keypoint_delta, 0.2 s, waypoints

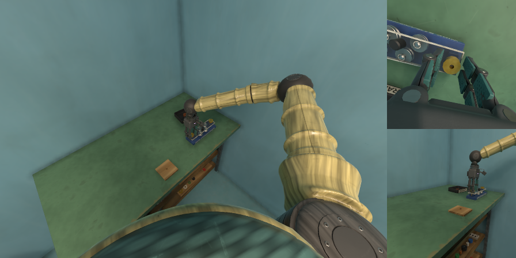R -14 769 676, -1 100 0, -71 -1 -70, 42. Base. Camera 845, 0 73 68, 100 0 0

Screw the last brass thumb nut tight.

R499499500483501483517501517 B500500500
